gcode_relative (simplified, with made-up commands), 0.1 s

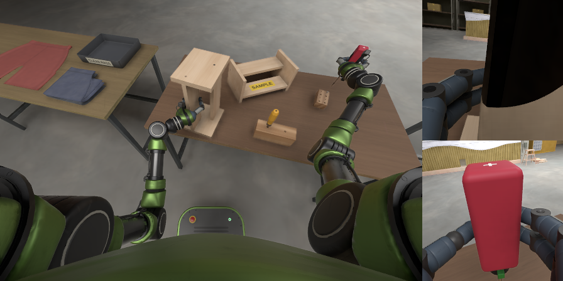R 803 -685 247, 81 -57 -15, -58 -82 2, 35, tips 0 -23 143, 12 29 147, -12 29 148. L 632 70 169, 94 -35 0, -35 -94 2, 11, tips 0 19 144, 12 -9 145, -12 -10 145. Base. Head 0 60. Camera 100 -3 700, 49 0 -87, 0 -100 0

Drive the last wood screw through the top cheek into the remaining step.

T1 G91 G1 X0.5 Y-0.5 Z0.2 A0.0 B0.0 C0.0 S19.5
T2 G91 G1 X0.0 Y0.0 Z0.0 A0.0 B0.0 C0.0 S0.0
